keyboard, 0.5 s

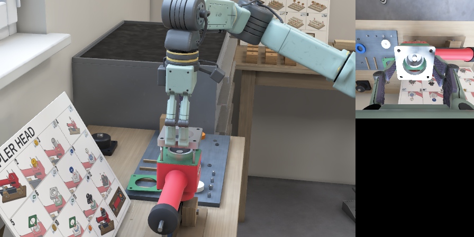R 16 421 1073, 0 100 0, -14 0 -99, 83. Base. Camera 628, 1 34 94, 100 -3 0

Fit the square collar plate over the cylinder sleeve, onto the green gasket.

> f11 w1 x8
